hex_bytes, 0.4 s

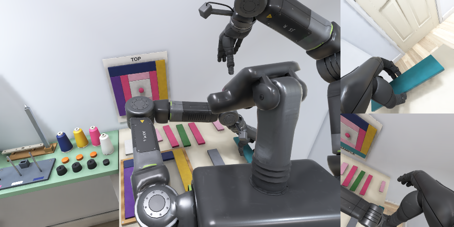R 164 227 619, 0 100 0, -3 0 100, 96, tips 15 -12 123, 21 106 124, 4 106 125, -13 107 122, -28 104 102. L 278 589 583, 0 100 0, -99 0 -11, 40, tips 15 -19 124, 24 -74 125, 6 -74 125, -10 -40 59, -21 -40 54. Base. Camera 640, -4 55 84, 100 7 0

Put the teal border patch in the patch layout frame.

8018048028008008000008008008008008008008008008008008008008008008008E2A2779E82780FA8CBD48008008008008008008008008008027EB7DB7F97EE7E7800800800
